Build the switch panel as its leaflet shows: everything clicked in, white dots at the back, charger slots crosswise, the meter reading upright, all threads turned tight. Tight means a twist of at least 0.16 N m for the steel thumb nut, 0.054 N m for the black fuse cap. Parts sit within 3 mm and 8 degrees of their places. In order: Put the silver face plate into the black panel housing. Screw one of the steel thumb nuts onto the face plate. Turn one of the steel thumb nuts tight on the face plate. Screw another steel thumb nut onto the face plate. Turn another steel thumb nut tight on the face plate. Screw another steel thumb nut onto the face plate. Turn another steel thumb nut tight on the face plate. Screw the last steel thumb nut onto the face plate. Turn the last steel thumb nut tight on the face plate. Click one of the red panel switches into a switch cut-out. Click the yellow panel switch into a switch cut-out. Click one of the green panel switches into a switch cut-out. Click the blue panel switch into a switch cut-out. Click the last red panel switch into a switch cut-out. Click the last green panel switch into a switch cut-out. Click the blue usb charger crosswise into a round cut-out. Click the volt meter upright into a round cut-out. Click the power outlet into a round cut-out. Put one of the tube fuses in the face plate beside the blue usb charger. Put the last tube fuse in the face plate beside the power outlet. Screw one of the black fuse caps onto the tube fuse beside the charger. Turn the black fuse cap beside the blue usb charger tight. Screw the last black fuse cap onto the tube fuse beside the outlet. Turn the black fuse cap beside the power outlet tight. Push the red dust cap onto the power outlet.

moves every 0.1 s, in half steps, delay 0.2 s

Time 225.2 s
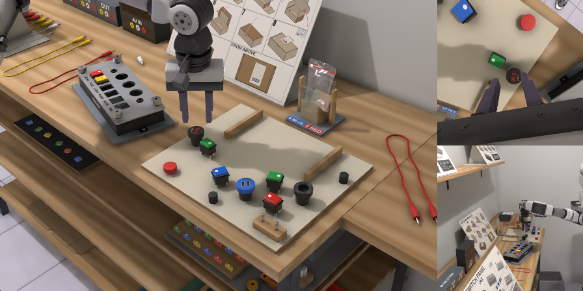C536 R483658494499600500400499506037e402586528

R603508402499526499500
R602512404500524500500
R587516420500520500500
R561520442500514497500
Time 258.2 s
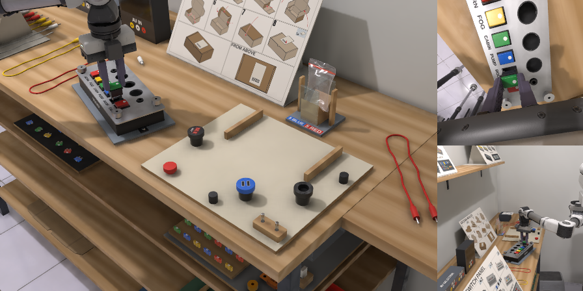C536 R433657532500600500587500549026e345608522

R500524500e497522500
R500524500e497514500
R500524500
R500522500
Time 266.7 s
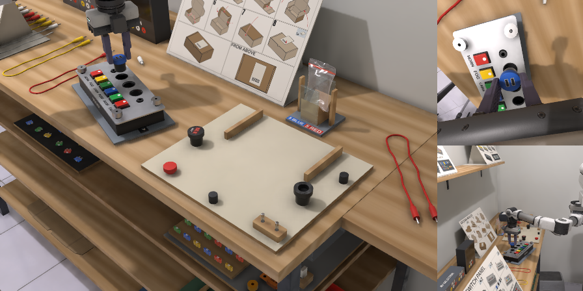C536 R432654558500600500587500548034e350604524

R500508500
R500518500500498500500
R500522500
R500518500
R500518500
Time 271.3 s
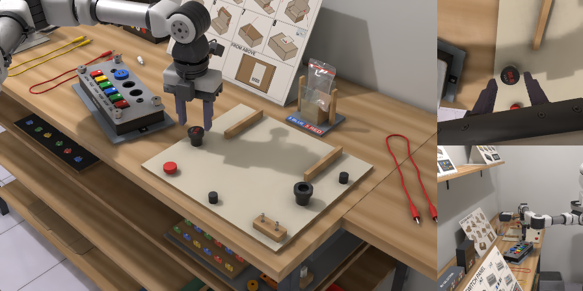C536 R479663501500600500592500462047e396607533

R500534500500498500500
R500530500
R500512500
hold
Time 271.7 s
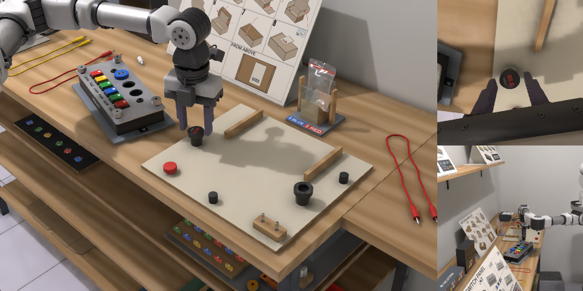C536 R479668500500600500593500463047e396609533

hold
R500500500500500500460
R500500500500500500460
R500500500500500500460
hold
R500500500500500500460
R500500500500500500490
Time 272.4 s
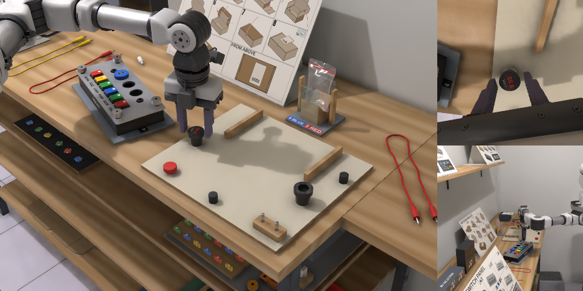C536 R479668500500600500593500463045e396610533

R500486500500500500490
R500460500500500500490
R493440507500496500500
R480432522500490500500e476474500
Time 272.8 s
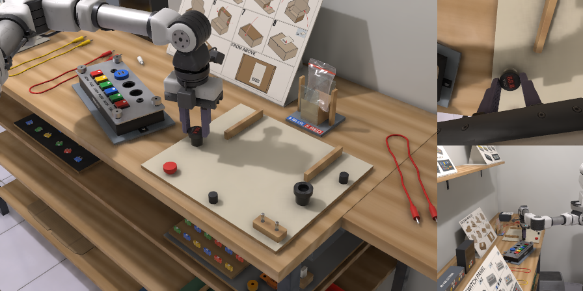C536 R479667500500600500593500463034e396609533

R458442549500476500500
R435456576499462501500
R418472596499450501500
R411484603500442500500
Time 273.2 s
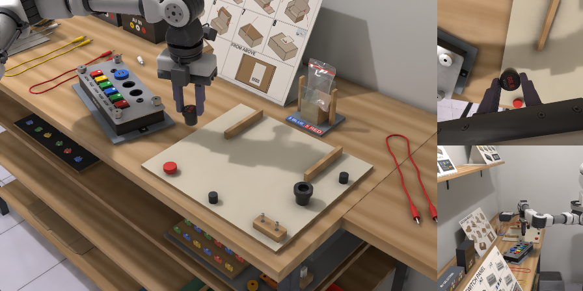C536 R476655505501600500595500470034e390604533

R410492604501440501500
R408496606501440501500
R410500604501442501500
R412504601500446500500
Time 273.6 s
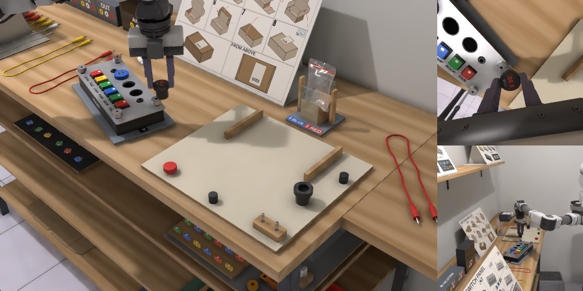C536 R458651525500600500600500507034e369602531

R427510585500456500500
R449518559501470501500
R473520532501486501500e481516494
R488512513
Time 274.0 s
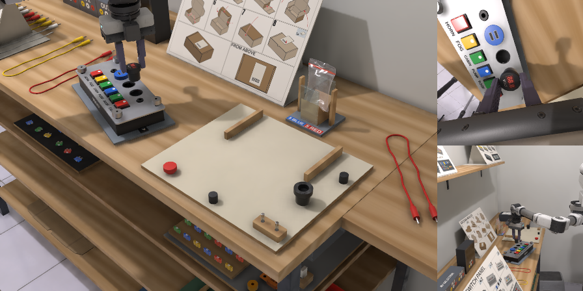C536 R441652545500600499590500543034e354603526

hold
hold
hold
R503506500500498500500
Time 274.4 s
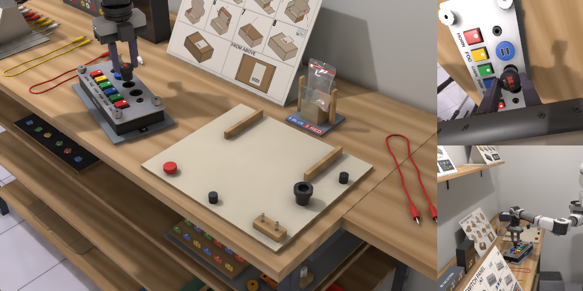C536 R437654549500600500587500549034e352605525

R503514500
R501518499
R500516500
R500518500
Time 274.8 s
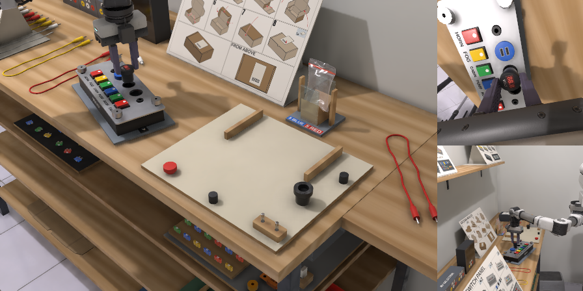C536 R438656549500600500587500550034e352605525

R500520500
R500524500
R500524500
R500524500
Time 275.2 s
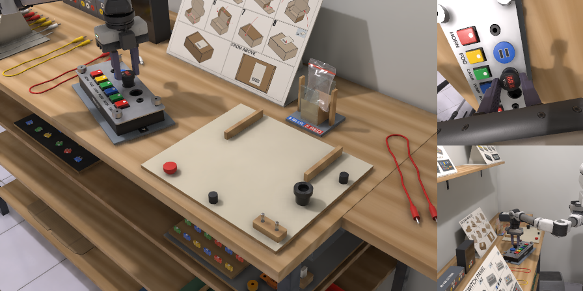C536 R438660549500600500587500550034e352607525

R500522500
R500524500
R500522500
R500524500
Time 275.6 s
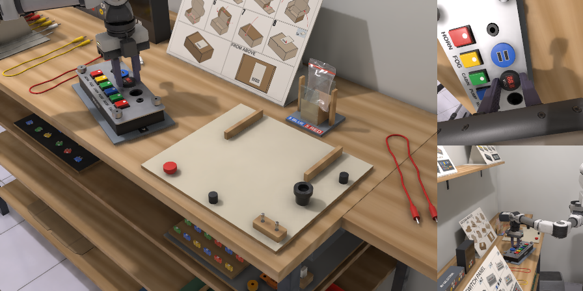C536 R438664549500600500587500550034e351609525

hold
hold
R499508501
R500498500
R500494500
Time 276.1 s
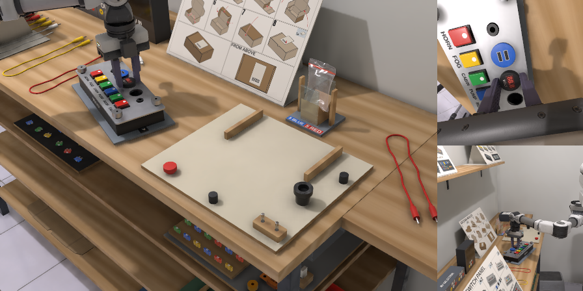C536 R438664549500600500587500550034e352609525

hold
hold
R500494500500500500513
hold
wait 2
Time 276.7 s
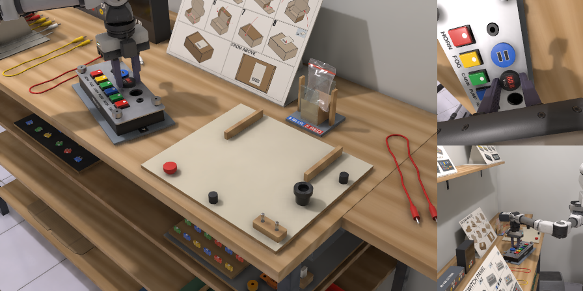C536 R438664549500600500587500550034e351609525

R501492499
R505472494
R524460476
R553462445
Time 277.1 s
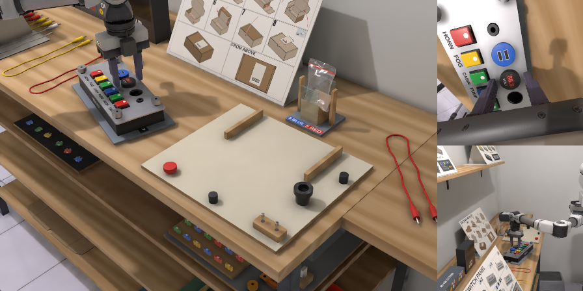C536 R438663549500600500587500550047e351609525

R579476417
R594488404
R599498398
R600502394e604498522
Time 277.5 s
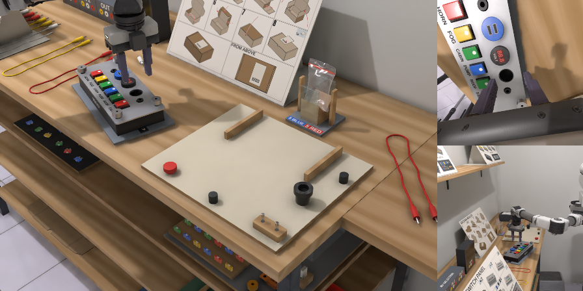C536 R447656539500600500587500550047e358604528

R600506394e611504518
R600506394
R600506397501500499500
R600506397
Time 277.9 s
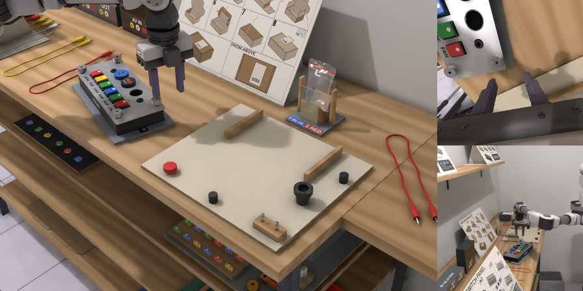C536 R467656518500600500587500550047e379603532

R599506395
R599506395
R599506395
R600506397
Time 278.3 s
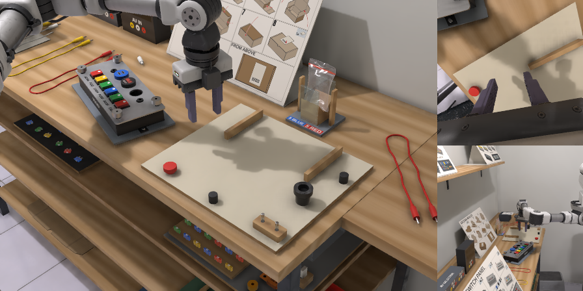C536 R487657497500600500587500550047e404602531

R602506395
R602506395
R599508395
R595512400
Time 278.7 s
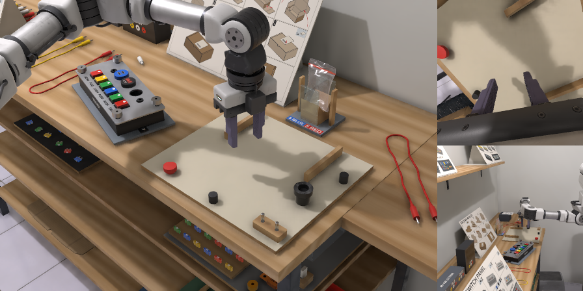C536 R507659476499600500587501550047e431601522

R581516414
R560520441500500497500
R534518469
R514510488
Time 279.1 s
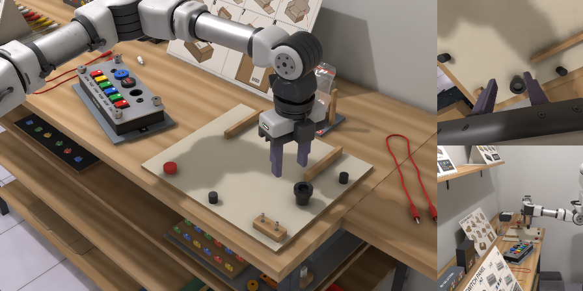C536 R526661456499600500587501550047e452602506

hold
hold
hold
hold
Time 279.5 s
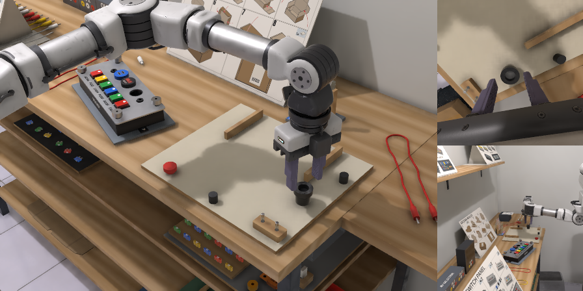C536 R530663452500600500587500550047e456603502

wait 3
R499514501
R499526501
R500530500e503524500
R500522500
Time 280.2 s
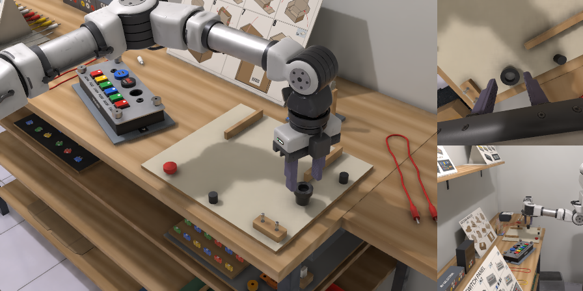C536 R530665452500600500587500550047e456604503

R500512500
hold
hold
R500500500500500500460
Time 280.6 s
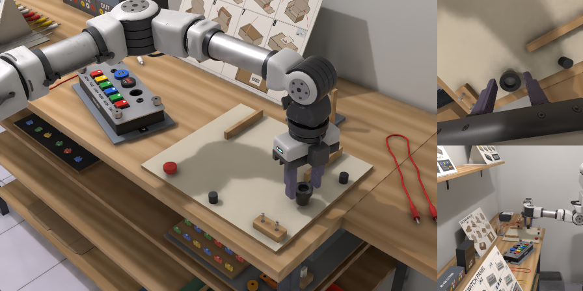C536 R530669452500600500587500550047e456607503

R500500500500500500460
R500500500500500500460
R500500500500500500460
R500500500500500500490
R500500500500500500490
R500496500500500500490
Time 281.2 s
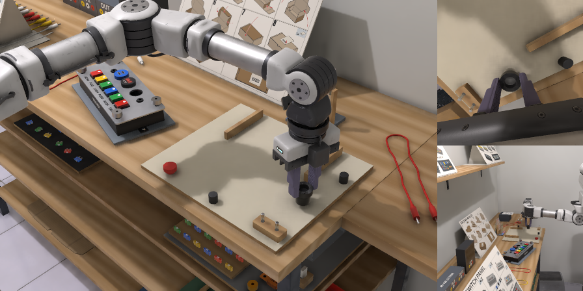C536 R530669452500600500587500550033e456607503

R500474500
R499448501
R485432513
R466434531
R440448562
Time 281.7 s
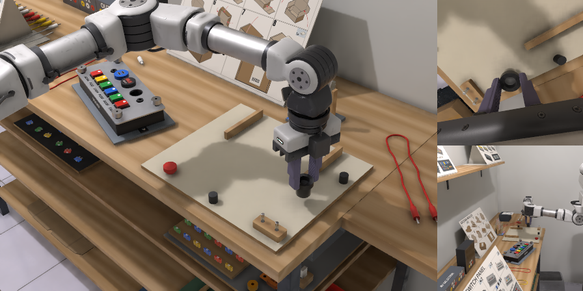C536 R530662453500600500587500550033e456605503

R417466584
R404482599
R398492602500500503500
R398496602
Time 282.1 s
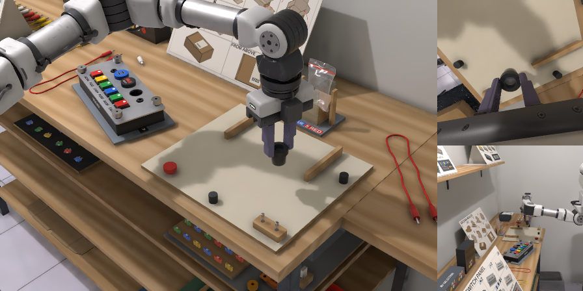C536 R517653466501600500587499550033e444599513

R398498602
R398498602e372508548
R398498602e370512538
R398498602e372512527
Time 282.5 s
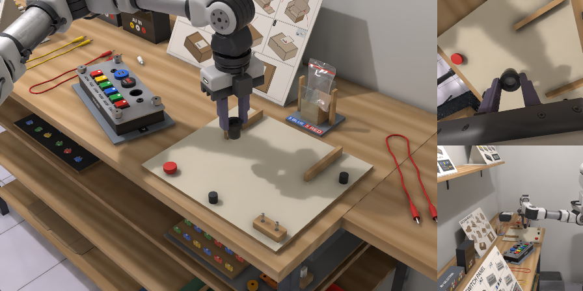C536 R497652486501600500587499550033e421598526

R398498602499502501500
R400498601
R400498601
R400498601
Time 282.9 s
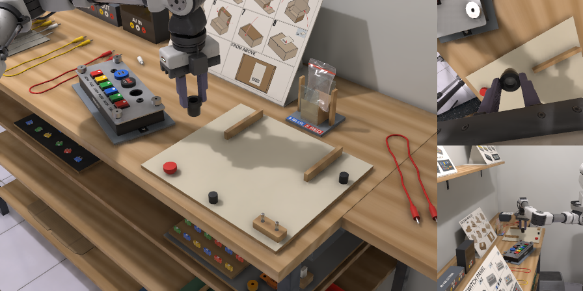C536 R476651506501600500587499549033e394601532

R400500601
R402502598
R408508592
R431514569
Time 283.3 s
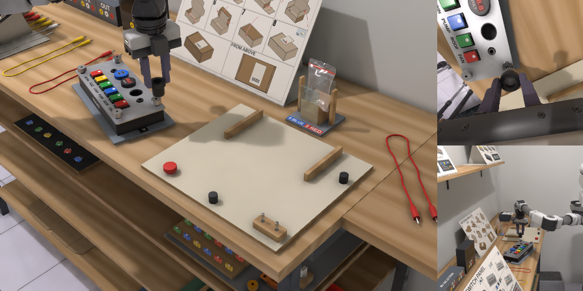C536 R456651526501600500587500549033e370603531

R455520543
R481516521
R493508507
hold
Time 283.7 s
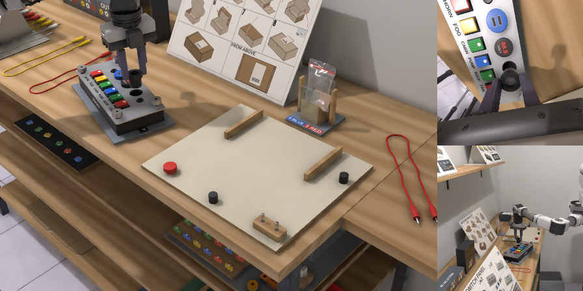C536 R443654539500600500587500549033e356605527

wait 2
R500508500
R500514500
R500518500
R501516501e501516501
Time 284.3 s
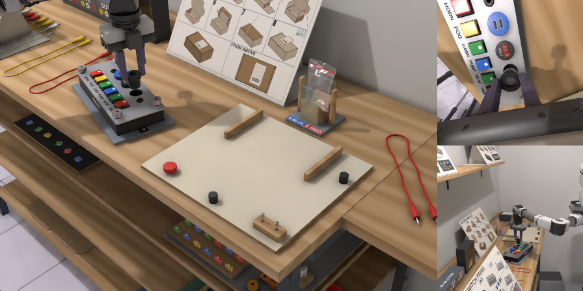C536 R443655539500600500587500549033e355606526

R500518500
R500522500
R500524500
R500524500
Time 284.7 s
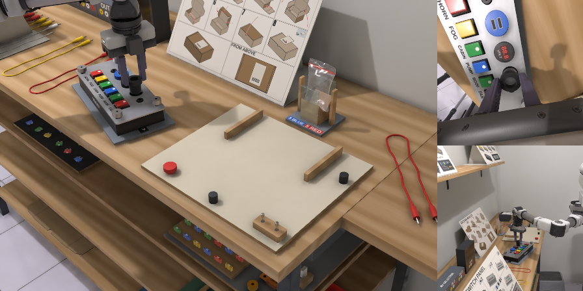C536 R443658539500600500587500549033e355609527

R500522500
R500524500
R500524500
R500522500
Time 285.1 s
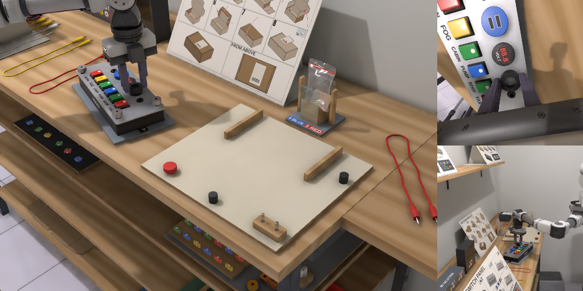C536 R443663539500600500587500549033e355611527

R500522500
hold
hold
R500508500
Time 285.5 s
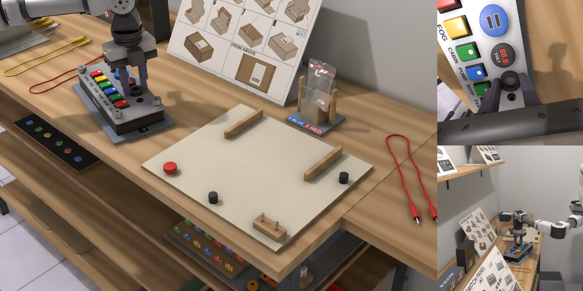C536 R443664539501600501587499549033e354612527

R500496500
R500494500
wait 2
R500494500499500501510
R500494500499500501508
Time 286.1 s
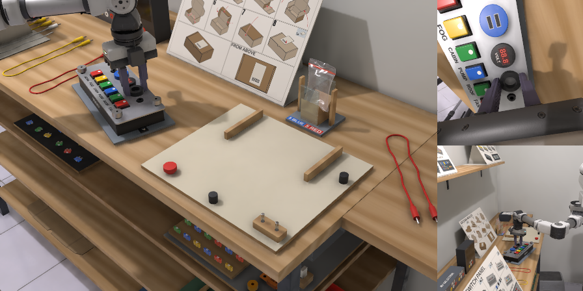C536 R443664539500600500587499549033e354612526

hold
hold
hold
hold
R500490500
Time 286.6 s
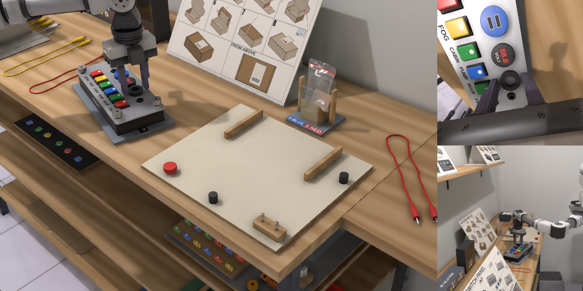C536 R443663539500600500587500549041e354611527

R500468500
R500462500
hold
R500496500
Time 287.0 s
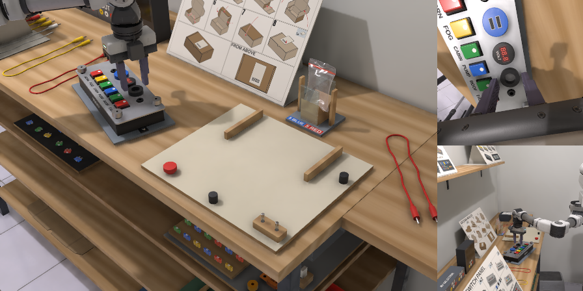C536 R443660539500600500587500549041e355610527

hold
hold
R507490487500500500476
R519482471
R541482437
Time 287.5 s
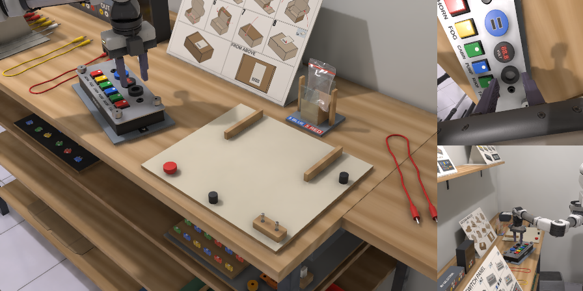C536 R443658539500600500587500549041e355608527

R560492408
R573500388
R577504383e592496522
R580504381e604500520
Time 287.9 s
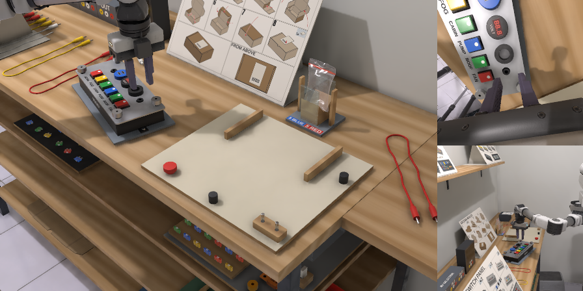C536 R450655528500600500587500549022e361606529

R578506379
R578506379
R578508379
R578506379501500499500
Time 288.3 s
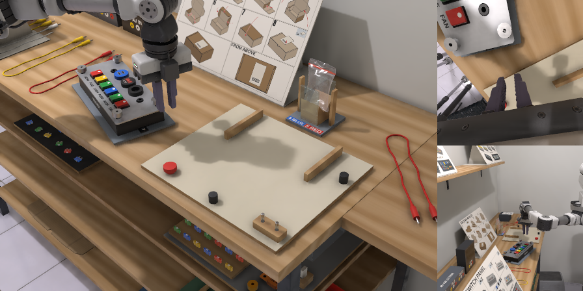C536 R466656504500600500587500549017e382605533

R578506379
R578506379
R578508379
R578508382e628502446
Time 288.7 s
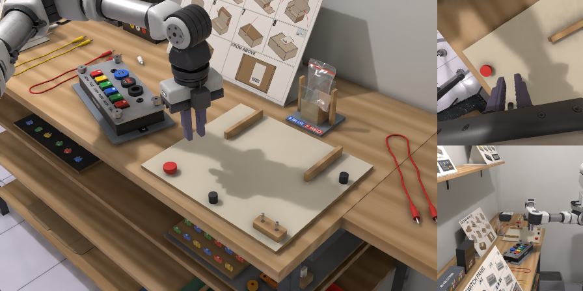C536 R482657480500600501587500549017e408602530

R578508382e623506437
R577510383e620510426
R572514389
R554520414
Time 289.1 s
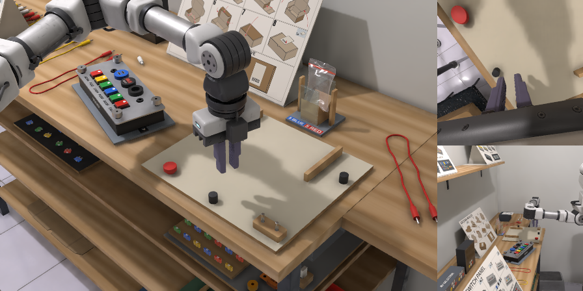C536 R498659456499600500587500549017e435602520

R536522446
R519516477
R507506493
hold
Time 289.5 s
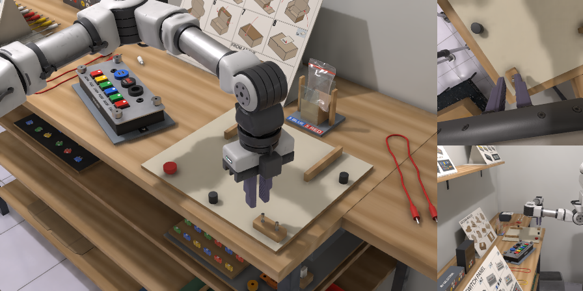C536 R509663438499600500587501549017e452604507

hold
R504512498
R507524493
R505532494
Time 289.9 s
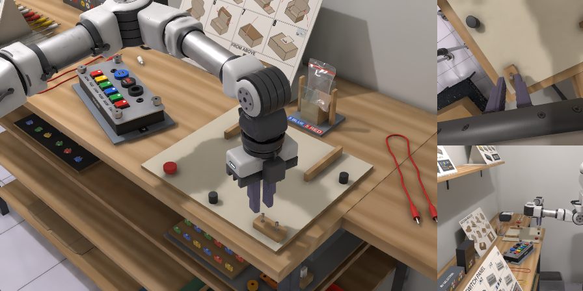C536 R510663437500600500587500549017e453604506

R503528497
R500516500
hold
R500500500
